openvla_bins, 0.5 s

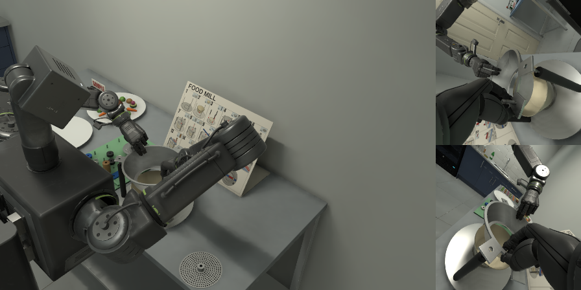R -157 119 1302, -12 74 66, -58 -59 55, 0, tips 13 34 103, 20 44 105, 5 46 104, -8 36 47, -18 35 43. L -265 22 1420, 33 65 68, -55 -45 70, 0, tips 14 -34 104, 20 -46 105, 6 -45 105, -9 -36 47, -19 -35 43. Base. Camera 1063, 5 -80 -60

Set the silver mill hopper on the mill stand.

127 135 133 128 128 128 0 128 128 128 128 128 128 128 128 128 128 128 128 128 128 128 128 135 133 128 128 128 0 128 128 128 128 128 128 128 128 128 128 128 128 128 128 128 128 128 128
